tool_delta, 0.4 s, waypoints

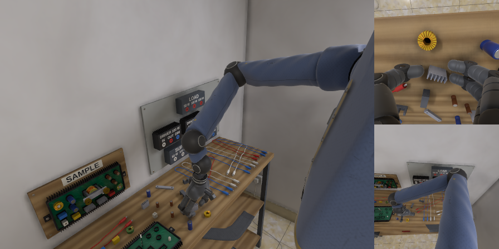R -5 738 747, -12 98 14, -73 0 -68, 46, tips 0 -35 159, 15 30 160, -15 37 164. Base. Camera 750, -2 40 92, 100 6 0

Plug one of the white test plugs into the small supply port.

R496499479500500499499t500501500i500503501m500496496 B500500500
